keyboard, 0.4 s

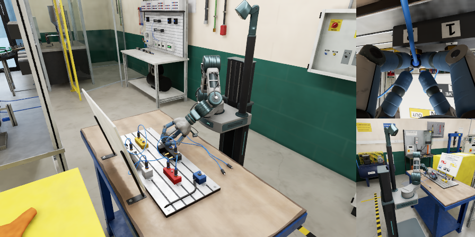R -72 628 1042, -77 61 -18, -27 -56 -78, 21, tips 0 -20 156, 21 0 156, 0 20 156, -20 0 156. Base. Camera 706, 0 43 90, 100 1 0

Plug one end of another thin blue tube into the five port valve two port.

> r25 w2 k7 e3 l4 x21 thumb 0 31 -21 index -44 0 -37 middle 0 -43 -34 ring 42 0 -34
